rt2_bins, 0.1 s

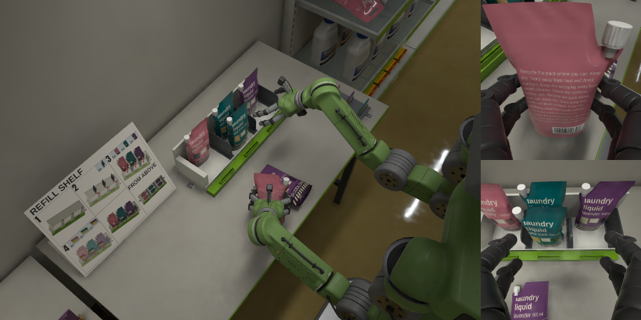R 680 -198 1055, 71 0 -71, 0 -100 0, 107, tips 18 -61 147, 18 61 147, -18 61 147, -18 -61 147. L 523 16 913, 35 -68 -64, -88 -48 3, 76, tips 18 47 146, 18 -46 147, -18 -47 147, -18 45 147. Base. Camera 169 651 2195, 34 -45 -83, -80 -60 0

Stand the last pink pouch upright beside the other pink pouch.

0 128 128 128 128 128 128 39 128 128 128 128 128 128 128 128 128 128 128 128 128 131 128 116 123 113 130 128 128 128 128 128 128 128 128 128 128 128 128 128 128 128
